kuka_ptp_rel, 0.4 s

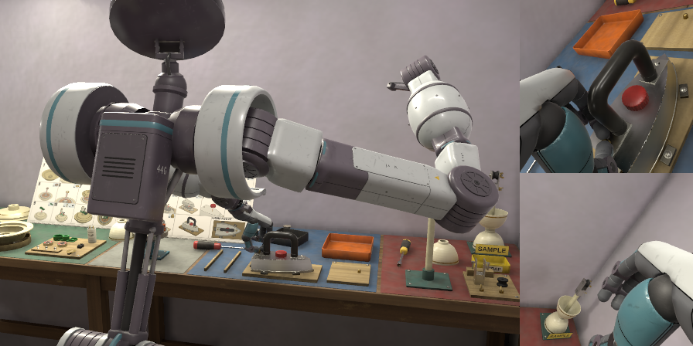R joints 68 62 -18 105 34 -84 40, 763 -561 484, 34 -17 -93, 83 -41 37, 46, tips 22 25 153, 34 91 155, 9 91 154. L joints 99 37 -108 115 34 -56 73, 625 -9 63, 0 1 -100, -90 44 0, 0, tips 24 -45 134, 28 -69 136, 9 -56 79. Torso joints 507. Base. Camera -988 -625 677, 92 35 -20, 35 -93 0

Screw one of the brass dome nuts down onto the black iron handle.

R: PTP_REL {A1 -0.02, A2 -0.03, A3 -0.01, A4 -0.22, A5 0.02, A6 0.16, A7 -0.09}
R: GRIP(46.1)
L: PTP_REL {A1 -4.79, A2 -4.74, A3 4.96, A4 0.06, A5 -2.73, A6 -23.37, A7 24.09}
L: GRIP(0.1)
L: SET_thumb({thumb_x -4.1, thumb_y 25.4, thumb_z 15.7})
L: SET_index({index_x -5.2, index_y -23.5, index_z 16.6})
